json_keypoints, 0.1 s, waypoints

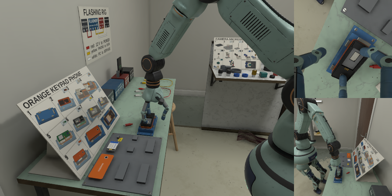R 463 -140 53, 0 0 -100, 97 24 0, 79, tips 0 -47 147, 41 24 147, -42 24 147. Base. Camera 171 577 496, 37 -83 -41, -91 -40 -1
{"arm": {"points": [463.0, -139.5, 173.0, 415.2, -151.5, 52.9, 511.4, -127.8, 53.2], "thumb": [0.0, -47.0, 146.7], "index": [40.9, 24.0, 147.4], "middle": [-41.7, 24.0, 147.4]}, "base": [0.0, 0.0, 0.000]}

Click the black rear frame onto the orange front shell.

{"arm": {"points": [462.4, -140.6, 188.2, 415.1, -151.4, 67.7, 511.7, -127.8, 68.7], "thumb": [0.0, -46.7, 146.7], "index": [40.8, 23.2, 146.8], "middle": [-41.1, 23.9, 146.4]}, "base": [-0.3, 0.7, -0.001]}
